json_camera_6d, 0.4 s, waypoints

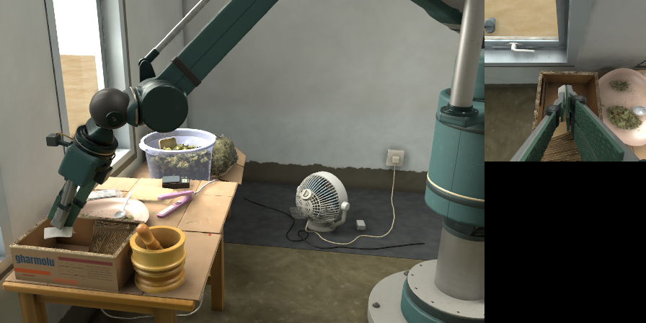R -413 129 1131, -48 78 40, 19 -35 92, 2. Camera 642, 0 -94 -35
{"arm": {"position": [-0.413, 0.129, 1.131], "rotation": [-0.855, -0.518, -0.015, 0.195, -0.348, 0.917], "gripper": 0.002}}

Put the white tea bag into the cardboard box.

{"arm": {"position": [-0.423, 0.179, 1.155], "rotation": [-0.888, -0.460, 0.009, 0.187, -0.344, 0.920], "gripper": 0.000}}
